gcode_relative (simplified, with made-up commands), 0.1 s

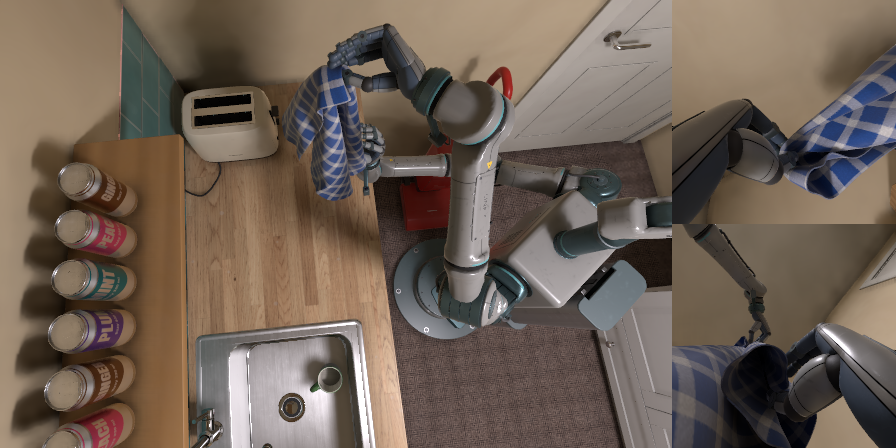R 574 207 505, 42 57 71, -42 -57 71, 25, tips 15 27 122, 21 67 123, 4 68 123, -13 68 120, -28 71 108. L 574 261 853, 67 72 -18, -74 67 -3, 0, tips 19 -44 121, 21 -58 122, 7 -49 124, -13 -48 119, -28 -50 106. Camera 313 505 1358, 16 -15 -98, -68 -74 0

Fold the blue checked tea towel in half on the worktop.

T1 G91 G1 X0.0 Y0.0 Z0.0 A0.0 B0.0 C0.0 S16.4
T1 M100 (thumb) 0.0 1.9 -0.5
T1 M100 (index) 0.0 -2.0 -0.5
T1 M100 (middle) 0.0 -1.7 0.0
T1 M100 (ring) 0.0 -1.7 0.0
T1 M100 (little) 0.0 -2.6 -0.1
